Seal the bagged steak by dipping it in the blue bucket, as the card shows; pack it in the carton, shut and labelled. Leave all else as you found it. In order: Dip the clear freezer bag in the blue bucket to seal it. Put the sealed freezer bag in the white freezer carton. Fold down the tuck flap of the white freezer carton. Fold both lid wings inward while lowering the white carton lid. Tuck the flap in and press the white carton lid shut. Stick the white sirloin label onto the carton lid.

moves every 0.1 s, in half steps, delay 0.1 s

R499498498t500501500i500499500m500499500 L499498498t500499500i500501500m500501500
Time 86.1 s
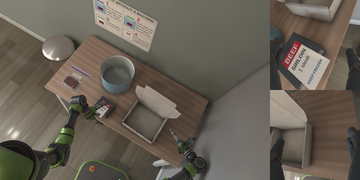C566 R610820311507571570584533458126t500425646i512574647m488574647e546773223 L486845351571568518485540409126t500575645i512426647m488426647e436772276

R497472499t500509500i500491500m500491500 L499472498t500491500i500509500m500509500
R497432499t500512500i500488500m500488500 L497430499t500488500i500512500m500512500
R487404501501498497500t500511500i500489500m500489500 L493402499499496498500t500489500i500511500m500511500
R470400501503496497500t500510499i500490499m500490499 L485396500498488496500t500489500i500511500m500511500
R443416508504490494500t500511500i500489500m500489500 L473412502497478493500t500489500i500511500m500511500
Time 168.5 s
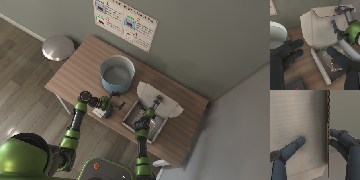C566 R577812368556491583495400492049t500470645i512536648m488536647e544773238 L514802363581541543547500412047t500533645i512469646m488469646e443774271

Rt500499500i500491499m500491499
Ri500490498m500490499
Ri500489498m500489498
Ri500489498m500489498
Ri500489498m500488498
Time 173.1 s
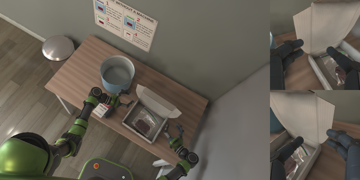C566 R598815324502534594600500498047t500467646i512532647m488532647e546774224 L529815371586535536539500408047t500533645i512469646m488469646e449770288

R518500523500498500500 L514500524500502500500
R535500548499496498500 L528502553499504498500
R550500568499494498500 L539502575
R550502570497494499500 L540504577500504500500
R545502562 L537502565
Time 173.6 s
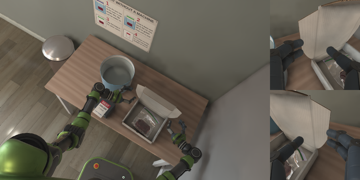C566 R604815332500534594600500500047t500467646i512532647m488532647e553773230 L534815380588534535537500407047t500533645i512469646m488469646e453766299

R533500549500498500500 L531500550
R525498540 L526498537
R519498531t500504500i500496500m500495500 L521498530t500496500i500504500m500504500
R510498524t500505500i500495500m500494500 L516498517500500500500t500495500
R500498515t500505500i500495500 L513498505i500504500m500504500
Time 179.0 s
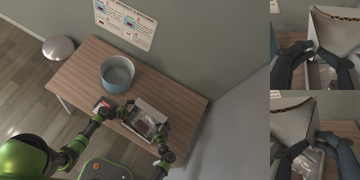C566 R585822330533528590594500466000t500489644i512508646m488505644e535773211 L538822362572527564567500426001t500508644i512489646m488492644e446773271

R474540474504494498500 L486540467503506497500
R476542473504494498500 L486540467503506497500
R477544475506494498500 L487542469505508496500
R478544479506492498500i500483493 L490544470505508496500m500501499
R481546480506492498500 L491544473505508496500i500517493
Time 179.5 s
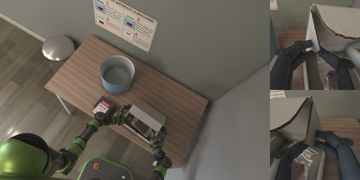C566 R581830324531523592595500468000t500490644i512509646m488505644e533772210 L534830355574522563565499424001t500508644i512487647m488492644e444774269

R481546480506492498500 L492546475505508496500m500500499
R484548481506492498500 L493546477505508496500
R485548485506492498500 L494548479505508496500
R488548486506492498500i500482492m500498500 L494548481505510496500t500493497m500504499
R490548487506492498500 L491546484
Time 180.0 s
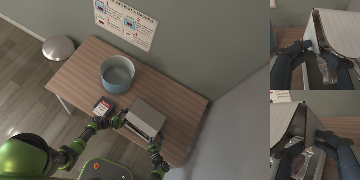C566 R578839319528517595596500472000t500490644i512509646m488506644e535773214 L531839351577517561562499422002t500508644i512486647m488492644e447773273

R499544483i500484493 L486542493504508498500t500494497
R508536482 L480534499t500493496i500522490
R508522484500496500500i500482492 L484520502i500521491
L491508499t500492496i500518492
Rt500510496i500485493m500496498 Lt500490496i500515493m500504498
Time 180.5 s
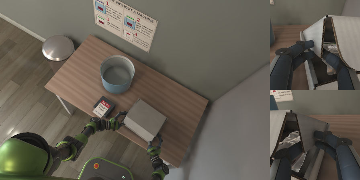C566 R578847316525514596597500475000t500489644i512505645m488506645e541774220 L527848350580514559559500420000t500509644i512492645m488493643e451771284

Li500514494
hold
Lt500493497i500511495
Lt500498499i500504498m500501499
Lt500501500i500499500m500499500
Lt500502500i500498500m500498500
R497502499 Lt500504500i500497500m500497501
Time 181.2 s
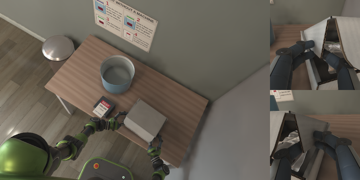C566 R579847316524513596597500476000t500488644i512504645m488505644e541774220 L527848350580514558559500419000t500509644i512491646m488493643e451771285

Lt500504500i500497500m500496501
Rt500511495m500498499 Lm500496500
Lt500502500
hold
Lt500503500i500497500m500498501
Lt500503501m500497502
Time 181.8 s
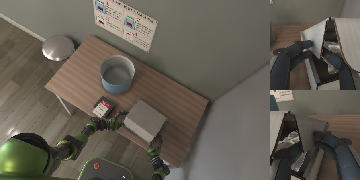C566 R579847316524513596597500476000t500488644i512504645m488505644e541774220 L527848350580514558559500419009t500514644i512487646m488488644e451771285

Lt500503501i500497500m500496502
Lt500503501i500498501m500497502
Li500498501
L496500495
L477500475m500499500
L456498451m500499500
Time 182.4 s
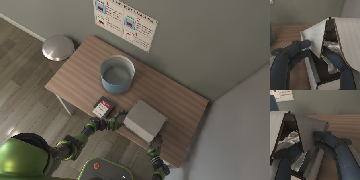C566 R579847316524514596597500476000t500488644i512504645m488505644e541774220 L527848350580514558559500419018t500518645i512483647m488483646e451771285

L441494440502500504500
L435486447502500510500
L436476470501500523500
L440466490501500534500
L450454503504502542500
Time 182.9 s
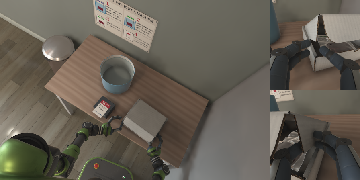C566 R578848316524514596597500476000t500488644i512504645m488505644e541774221 L514846340579521558558506419018t500518645i512483647m488483646e442774265

L464444506507504545500t500505500i500495500m500495500
L485432506510506546500t500511500i500489500m500490500
L503424503512510545500m500490500
L517420499513512542500
L523424497515514541500
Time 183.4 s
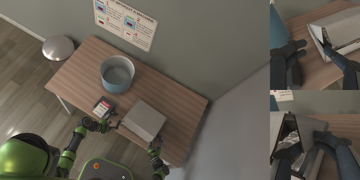C566 R578848316524513596597500476000t500488644i512504645m488505644e541774221 L509833341571543556548529417036t500528645i512474647m488474646e437773249

L526436494517516541500
L529448492517518541500
L530462490518518538500
L534472488520520537500
Rt500512495i500486494m500499500 L535480486520522537500
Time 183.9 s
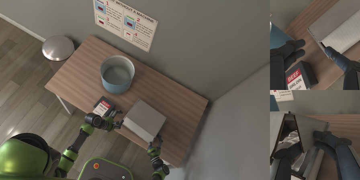C566 R578848316524514596597500476000t500488644i512504645m488505644e541774221 L515821339562557554525551418040t500529645i512472647m488472646e433772249

L538482487520522537500
L538484487519522536500
L540486481519522536500
L549490471520522537500
L559496461520522537500
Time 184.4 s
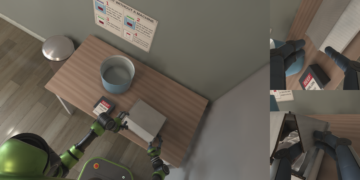C566 R578848316524514596597500476000t500488644i512505645m488506645e541774221 L524818336554565554496566425040t500529645i512472647m488472646e435773256

L574502448520520537500
L581508439520520537500
L581514439517520536500
L573520446512518534500
L552536468497512529500
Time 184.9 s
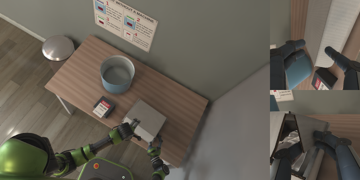C566 R578848315524514596597500476000t500488644i512505645m488506645e541774221 L540820325543571556465570438040t500529645i512472647m488472646e444774265

L531550492484506524500
L515554509477502518500
L509546516479500513500
L505528511486500508500
hold
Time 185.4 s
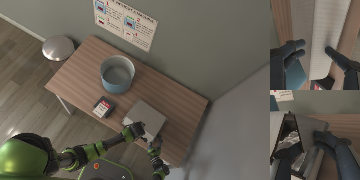C566 R578848316524514596597500476000t500488644i512504645m488506645e541774221 L546830324533582547453557433040t500529645i512472647m488472646e457772271

hold
hold
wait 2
L500500500
L500502500
hold
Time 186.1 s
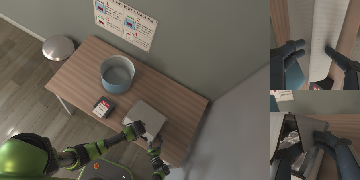C566 R578848315524514596597500476000t500488644i512504645m488506645e541774221 L546831324532583545452555432040t500529645i512472647m488472646e459772272

hold
Lt500500501
hold
hold
hold
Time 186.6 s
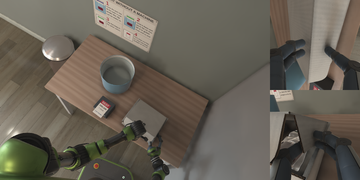C566 R578848315524514596597500476000t500488644i512504645m488506645e541774221 L546831324532583545452555432040t500529646i512472647m488472646e460772272

Ri500487494
R499496498t500506498i500493498m500499500
R499494498t500499500i500500501m500501500
Rt500498500i500502500m500502500
Rt500497500i500503500m500503500
Rt500497499i500504499m500505500
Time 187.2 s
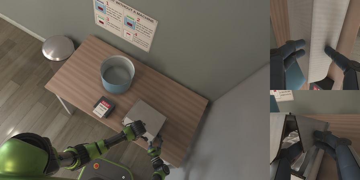C566 R579847315524514596597500476003t500486645i512506646m488507645e541774220 L546832324532583545452555432039t500529646i512472647m488472646e460772273

R497498499t500495500i500509500m500507501 Lt500500499
Ri500509500m500507501
R496498495t500499501i500508501m500506501
R482498473m500504501
R469498446t500501501i500502501
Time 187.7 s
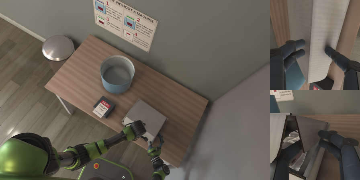C566 R578847315524514596597500476017t500481645i512516646m488515646e540774220 L546832324532583545452555432040t500529645i512472647m488472646e460772272

R464496424498500501500 L497498499t500500501
R477492417496498500500
R507480422492494501500m500501500
R536466434486490502500
R553444470476486504500
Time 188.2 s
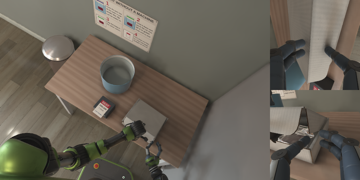C566 R575845299522517596598500478018t500482646i512517646m488517646e529772215 L546831324532583545452556432040t500529646i512472647m488472646e459772272

R554426510469480504500
R549414545467478505500 Lt500500499
R539416564467478505500
R526436580469486504500
R514462593473492502500
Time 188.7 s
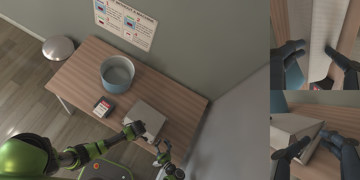C566 R585830304507540592600500493018t500482646i512517646m488517646e528772215 L546832324532583545452555432040t500529645i512472647m488472646e460772273

R500490606477500503500
R490506614479504502500 Lt500500501
R484518619479508502500
R483522622481510501500
R483524622481510501500 L497500499
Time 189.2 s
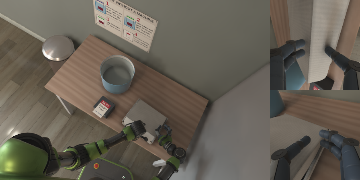C566 R585830328507556583600500492018t500482646i512517646m488517646e541774220 L546831324532583545452555432040t500529646i512472647m488472646e459772272

R482526620481510501500
R484526619479508502500
R482528613481508501500
R478538593486506502500
R470548569490504502500 Lt500500499
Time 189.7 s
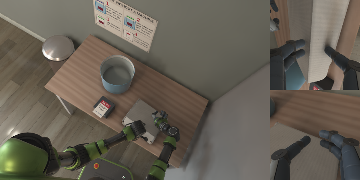C566 R582836355511567573599500485018t500482646i512517646m488517646e552772237 L546832324532583545452555432040t500529646i512472647m488472646e459772272

R470556543
R471554525
R480548510
R490536502
R497520499 Lt500500501
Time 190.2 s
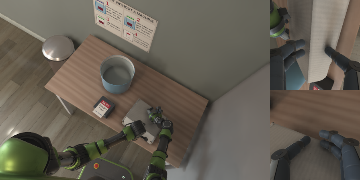C566 R577848363512570571599500484018t500482646i512517646m488517646e556769249 L546832324532583545452555432040t500529645i512472647m488472646e459772272

hold
Rm500501501
Rm500501502
hold
L501502502
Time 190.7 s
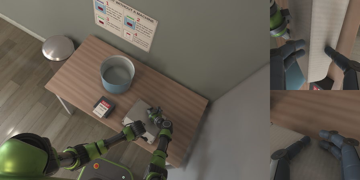C566 R577848363513569571599499484017t500482646i512517646m488516646e557769251 L546831324532583545452556432039t500529646i512472647m488472646e459772272

Rm500502502 L502508506505500496500
L506516510510500494500
L511520517
Rm500503502 L515518520502500499500t500501499
L515516522494500502500
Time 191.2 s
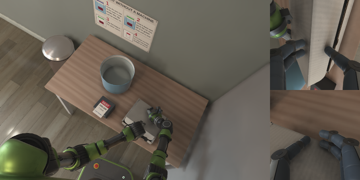C566 R577848363513569571599499484017t500482646i512517646m488516646e556769251 L547834326534580548453559435039t500529646i512472647m488472646e459772272

Rm500503502 L515516520492500506500
R498512494 L510520513
L502526504502500499500t500500501
L497530497508500494500t500499501
L492532490513500490500t500497500i500504499m500503500
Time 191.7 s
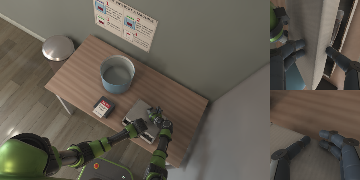C566 R577848363513569571599499484017t500482646i512517646m488516646e557769251 L549838329533583546452556433042t500531645i512472647m488472646e464770276

Rm500504503 L492532490517500489500t500495499i500505499m500504499
L491534489516500487500t500494499
Rm500505503 L491532489517500489500i500505499m500504499
L490530487515502489500
L492520490m500505499
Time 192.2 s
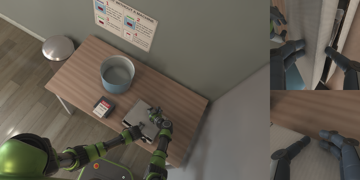C566 R577848363513569571599499484017t500482646i512517646m488516646e557769251 L548845327539574555457568440039t500529645i512472647m488472646e459772272

Rm500506502 Lt500497499i500506499
L497504497i500505499
Rm500506502
Rm500506503
Rm500507503 Li500506499
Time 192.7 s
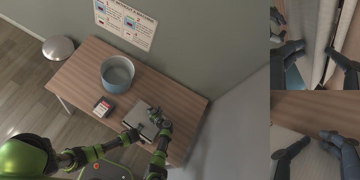C566 R577848363513569571599499484017t500482646i512517646m488516646e557769251 L547847326541571557458570442039t500529645i512472647m488472646e456772270

L497500497
L490500487498500501500
L484500476496500502500
Rm500508503 L480502472
L480508473496500502500t500496500
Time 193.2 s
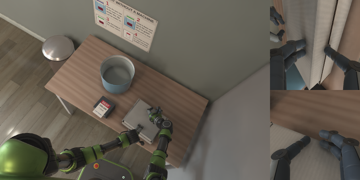C566 R577848363513569571599499484017t500482646i512517646m488516646e556769251 L546847324541572556458570442036t500527644i512474647m488474646e455773269

L485522478497500503500t500503501i500498500m500498501
L489532485497500503500t500503501i500497500m500497501
L494530492i500497500m500496501
Rm500508503 L498518496498500501500i500499500
hold
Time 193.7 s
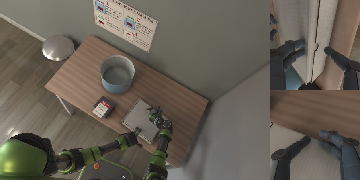C566 R577848363512569571599499484018t500482646i512517646m488517646e556769251 L543852320539573555457568440040t500528645i512471647m488471647e453773268

Lm500501500
R500500500500500500500 L500500500i500502500
Lm500502500
Rm500508503
Rm500502501 Li500503500m500502500
Rm500498499 Lm500502500
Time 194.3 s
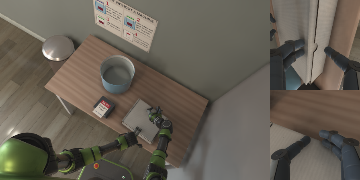C566 R577849363513569571599499484021t500482646i512517646m488523649e556769251 L543852320539574555457567440040t500528645i512471647m488471647e453773268

Rm500496499 Lm500502500
Rm500496498 L498510496
Rm500496498 L496524495
Rm500497499 L496526495m500502499
Li500503499m500503499
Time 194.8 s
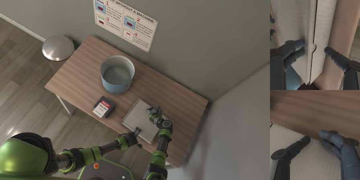C566 R577848363512569571599499484019t500482646i512517646m488519647e556769251 L543854320539574555457568440040t500528645i512471647m488471647e453773268

L498506496
hold
hold
R497474499 L491462489t500496501i500501500m500501500
R498450496 L483424479t500496500
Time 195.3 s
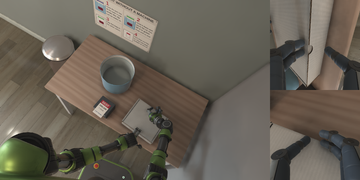C566 R577848363512569571599499484018t500482646i512517646m488518647e556769251 L543856320539574555457568440040t500528645i512471647m488471647e454773268

R502434488502498499500 L468404479502498499500t500495500i500499500m500499500
R506436474502494499500t500505500i500496500m500495500 L452414487504494498500t500498499i500502500m500502500
R516448450504488500500t500506500m500494500 L428444504510488498500t500494498i500507499m500507499
R525458429509482501500i500495500 L411468519514484497500t500498500i500505500m500505500
R533466413511478500500t500506500i500495500m500494500 L395490530517482495500i500505500m500505500
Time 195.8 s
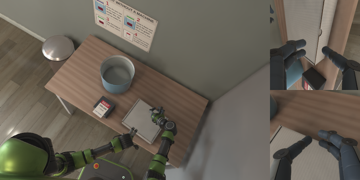C566 R579836358509568573599499488010t500486646i512514646m488514647e554771243 L533840317537572558460569440029t500522644i512475646m488475646e442774264

R537468405511476500500t500506500i500495500m500494500 L389498535517482495500t500498500i500502500m500502500
R535468401511476500500t500506500i500495500m500494500 L385502536517480495500t500491497i500507498m500507498
R533472407509476501500t500505500i500495500m500494500 L385502536517480495500t500498500i500502500m500502500
R523480434506484500500i500495500 L385502536519480494500t500503501i500500501m500500501
R512490467t500503499i500498500m500497499 L385504536519480494500i500498501
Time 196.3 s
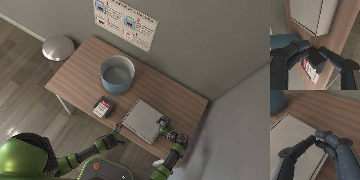C566 R586829338496562578600500506000t500494646i512507647m488506647e552773232 L509839326531563572471578444019t500517644i512481646m488481646e425772254

Rt500506497i500496498m500495497 L385504536519480494500
Rt500507497i500495498m500494497 L386504538517480495500
Rt500509495i500493497m500492496 L385502536518480497500
Rt500505498i500497499m500495499 L385502536518480497500
Rt500501500i500499500m500498500 L385502536520480496500
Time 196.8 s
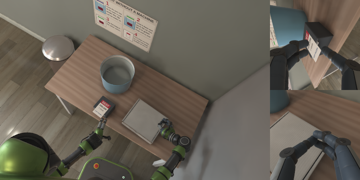C566 R587829336494562578600500508000t500497645i512504646m488504646e551773231 L484840335522551583482586452026t500522645i512479646m488479647e417768241

Rt500501500 L391504534517482495500
Rt500501500i500500499 L423502523512486497500
Rt500501499i500500499m500499499
hold
Ri500499500m500498499 L497500499
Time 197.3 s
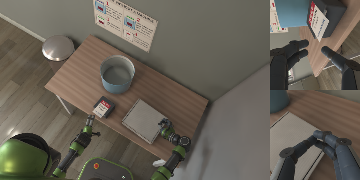C566 R587829336494562579600500507000t500496645i512506646m488504647e551773231 L467840340514543589488590458026t500522645i512479646m488479647e422765229

Rt500502499i500498500m500497499
Rt500503499
Rt500502499
Rm500498499
R501500497 L501500497
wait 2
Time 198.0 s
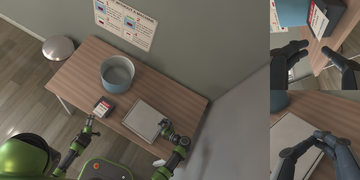C566 R587829336494562578600500507000t500496645i512505646m488504647e551773231 L467840340514543589488590458026t500522645i512479646m488479647e422765229

hold
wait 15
L506520508505500496500
L513542516510500494500
L519556525511500491500
L522552528511502491500t500497500i500504500m500505500
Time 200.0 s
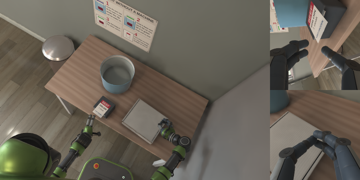C566 R587829336494562578600500507000t500496645i512505646m488504647e551773231 L468843342514541590490591461026t500522645i512479646m488479647e423766231

L524536531508502494500t500498499i500502499m500503499
L527520534505500496500t500495498i500504499m500505498
L526506532t500496501i500504501m500506500
L520500528502500499500t500498501i500503501m500504501
L511500517t500498502i500503501m500503501
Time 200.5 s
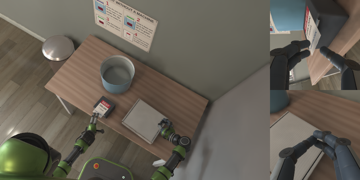C566 R587829336494562578600500507000t500496645i512505646m488504647e551773231 L473851349516534592494594466017t500518644i512483646m488484646e427770240

Lt500496500i500505500m500505500
Lt500495500i500506500m500506500
Lt500494500i500506500
Lt500495500i500506500m500505500
Lt500495500i500506500m500505500
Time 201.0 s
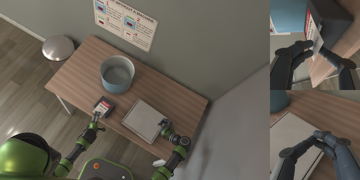C566 R587829336494562578600500507000t500496645i512505646m488504647e551773231 L475851351517534593494594467006t500513646i512489647m488491647e428771242

Lt500494500i500505500
Lt500497499i500502499m500503499
Lt500493496i500505497m500506497
Lt500490494i500508495m500509495
L499500498
